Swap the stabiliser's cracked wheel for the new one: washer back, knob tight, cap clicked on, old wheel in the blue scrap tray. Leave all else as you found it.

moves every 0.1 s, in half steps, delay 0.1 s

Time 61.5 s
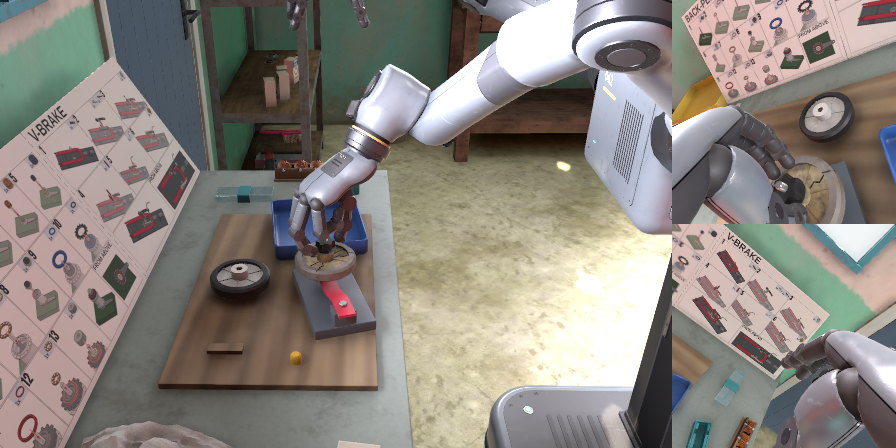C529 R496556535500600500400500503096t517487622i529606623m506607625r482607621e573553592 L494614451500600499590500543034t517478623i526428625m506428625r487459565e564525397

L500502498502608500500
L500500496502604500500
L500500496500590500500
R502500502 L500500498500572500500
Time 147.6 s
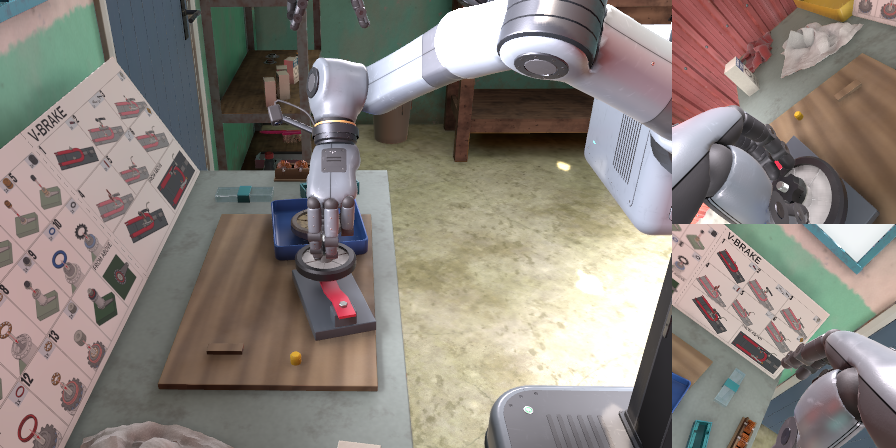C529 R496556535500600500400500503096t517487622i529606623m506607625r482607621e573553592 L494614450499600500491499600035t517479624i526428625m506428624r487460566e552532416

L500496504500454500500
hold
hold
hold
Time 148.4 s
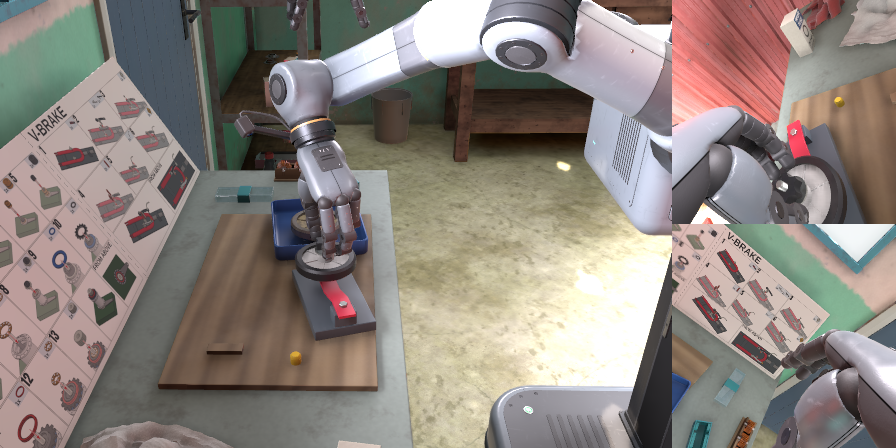C529 R496556535500600500400500503096t517487622i529606623m506607625r482607621e573553592 L494614450500600500457500590032t517478624i526429625m506429624r487460566e551532425

Lt500495500i499506500m500505500
L500500498500506500500t500500499i499506499m500505500
L502500500500514500500i499506499m500505500
L502500500500536500500i499506500m500505500
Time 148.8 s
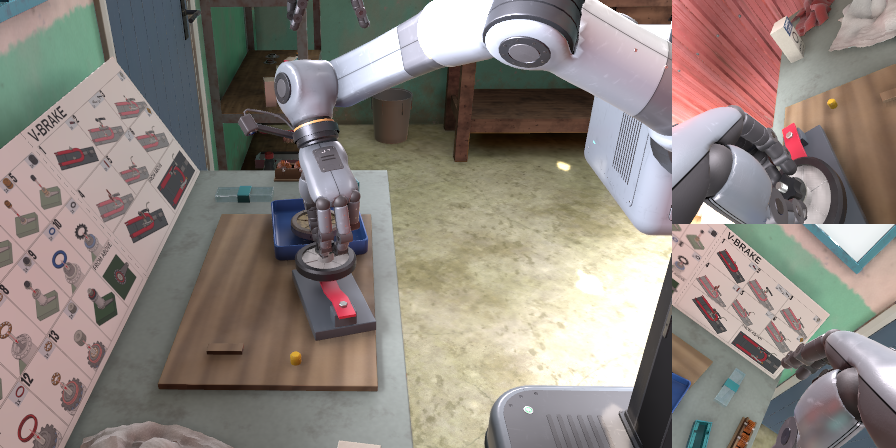C529 R496556535500600500400500503096t517487622i529606623m506607625r482607621e573553592 L494614449500600500463500593023t517476624i525437625m506436624r487460566e552531424

L500500500500560500500i500499500m500505500e519472481
L500498500500582500500t499498500i500500499m500501500
L500498502500598500500t500492499i500502499m500501499r500500499
L500500502500606500500t500487498i500506499m500503498r500500497e538472434
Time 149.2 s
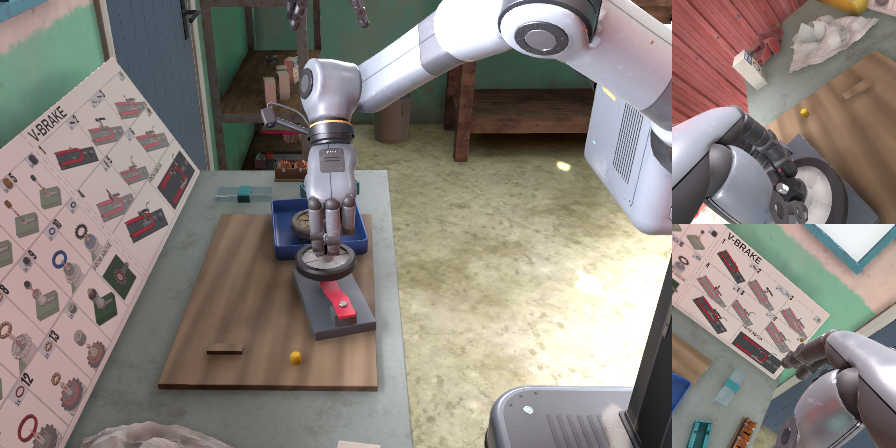C529 R496556535500600500400500503096t517487622i529606623m506607625r482607621e573553592 L494614449501600500512500599023t518477623i525437624m506438625r487460566e556525416

L502500500502608502500t500486497i499507498m500505497
L502500500502608500500t500486497i499508498m500507498r500500497
L502500500500608500500r500500497e540526390
L502500500500608500500m500507498r500500497e541548382
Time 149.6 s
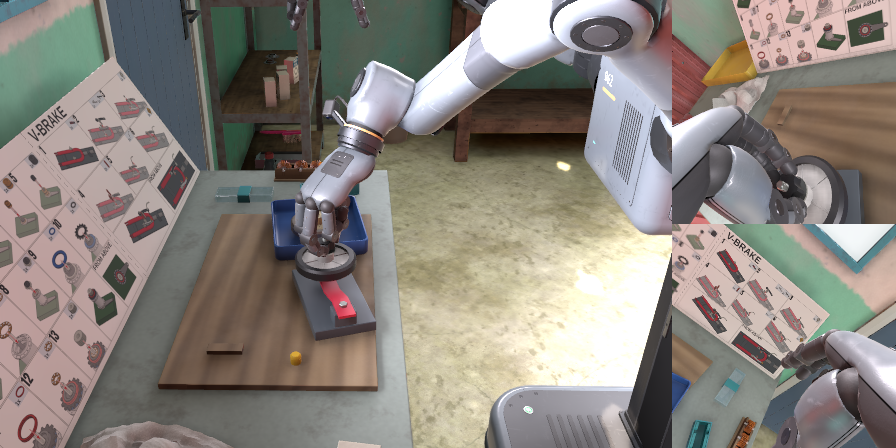C529 R496556535500600500400500503096t517487622i529606623m506607625r482607621e573553592 L494614450501600500580500560019t518474623i525438625m506438624r487460563e565525397

L502500500502606500500i499509497r500500497
L504502500502606500500e547546412
L504502498502604500500r500499497
L504502496502590500500
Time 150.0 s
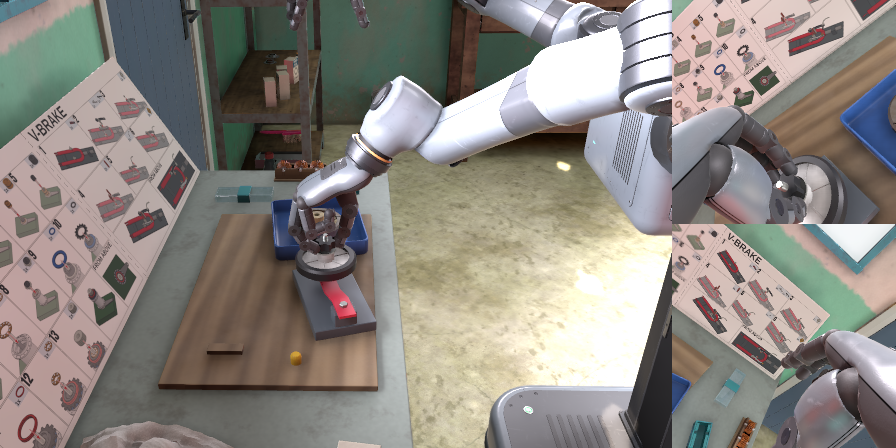C529 R496556535500600500400500503096t517487622i529606623m506607625r482607621e573553592 L494614450500600499599500485019t518473623i525437625m506438625r487460560e574534379

L504502496502574498500
L502502496500566498500r500499499
L500502496500564500500e494522492
L500502496500564498500e487546483
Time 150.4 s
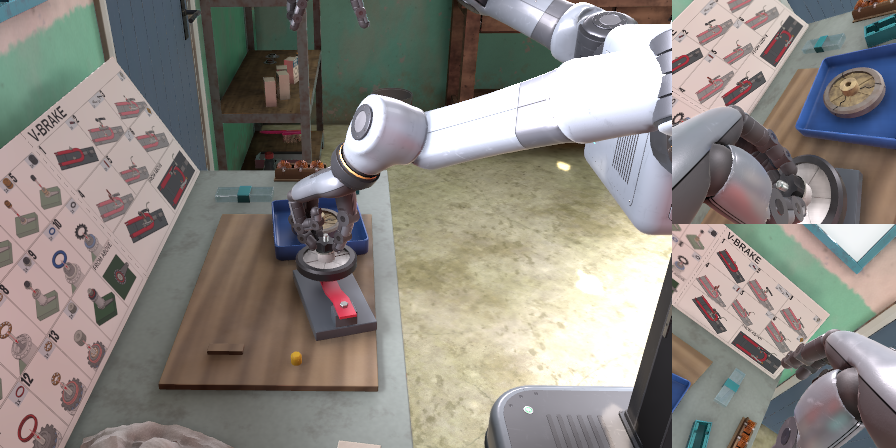C529 R496556535500600500400500503096t517487622i529606623m506607625r482607621e573553592 L495614450500600499579500439019t518473623i525437625m506438625r487459558e575534378

L502502496500564498500m500507497r500499499e479558485
L502502496500570498500e470568490
L502502496500586498500e456572506
L502502496500598498500
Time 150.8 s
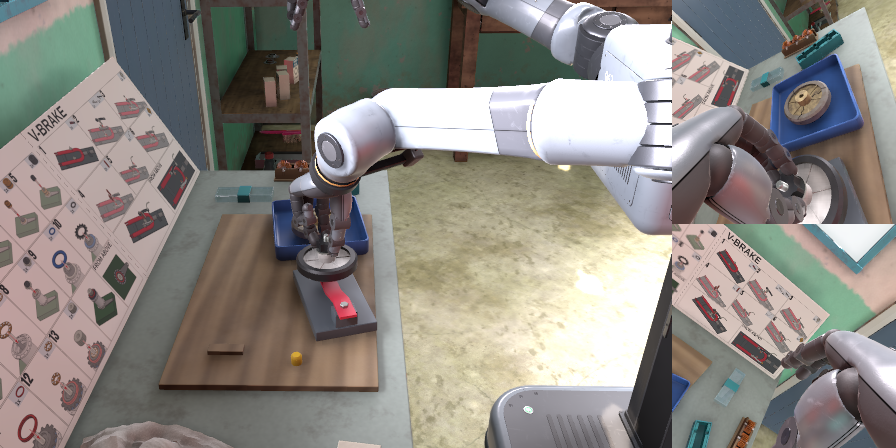C529 R497556535500600500400500503096t517487622i529606623m506607625r482607621e573553592 L495614450499600499533499406019t518473623i525438625m506438625r486457557e569549375

L500502498500604498500
L500502498500608496500
L500502496500608496500e434528576
L500502496500608498500
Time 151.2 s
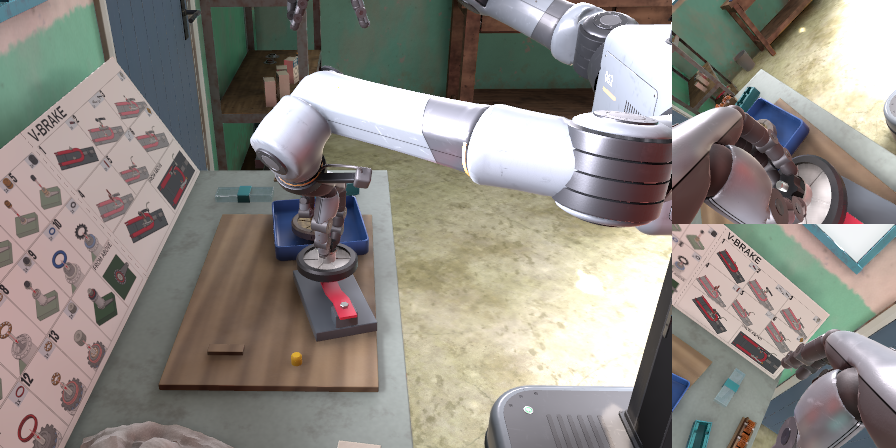C529 R497556535500600500400500503096t517487622i529606623m506607625r482607621e573553592 L495614450499600500456500410019t518473623i525438625m506439624r486457556e555558387

L500502498498608500500e445512589
L500502498498606500500e457504586
L500502498498606500500
L500502498496608500500e474486573
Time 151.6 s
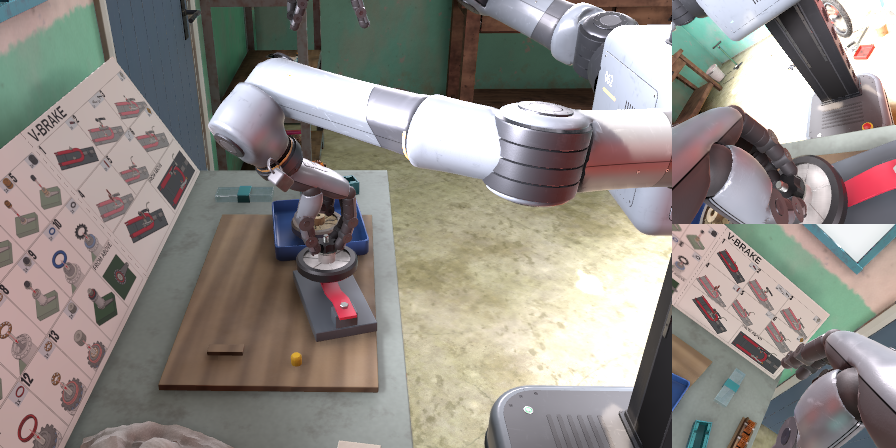C529 R496556535500600500400500503096t517487622i529606623m506607625r482607621e573553592 L495614450499600501409500459019t518474623i525438625m506439624r486457556e547559401

L498502500496608500500e488454567
L498500500498608500500e497446552
L498500500498608500500e503460526
L498500500498592500500
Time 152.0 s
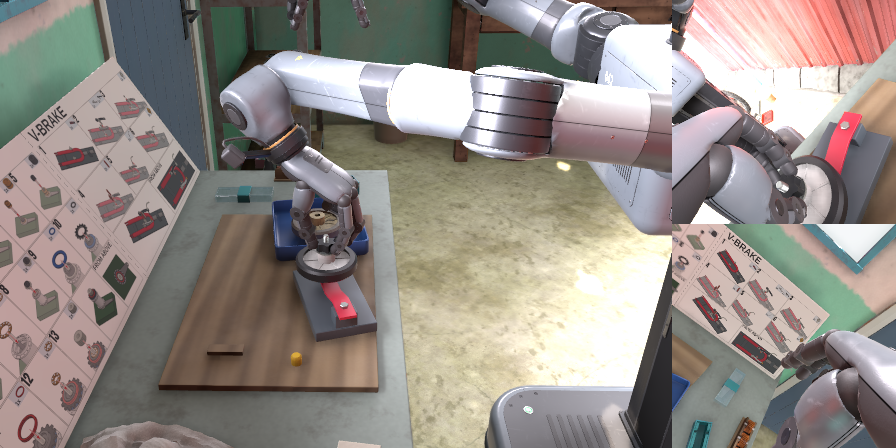C529 R497556535500600500400500503096t517487622i529606623m506607625r482607621e573553592 L495614449500600501412500547019t518474624i525438625m506439624r486457556e545551414

L498500502498550500500
hold
hold
L500500502500492502500t499489497i499507498m500505498
